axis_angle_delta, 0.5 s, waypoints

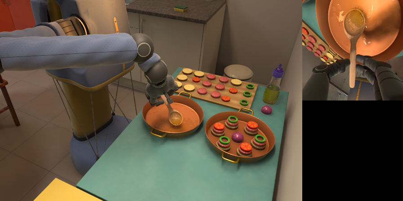R 612 -159 95, -26 55 -80, -53 -77 -36, 12, tips 0 -17 176, 15 17 178, -15 18 177. Base. Camera 1136 -894 729, -51 63 -59, 78 62 0

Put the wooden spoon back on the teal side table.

position: 0.6 -2.3 1.9; rotation: 0.97 0.25 -0.01 22.5; gripper: 0.0; thumb: 0.0 1.2 -0.5; index: 0.0 -1.0 -0.4; middle: 0.0 -0.8 -0.3
base: 0.0 0.0 0.0
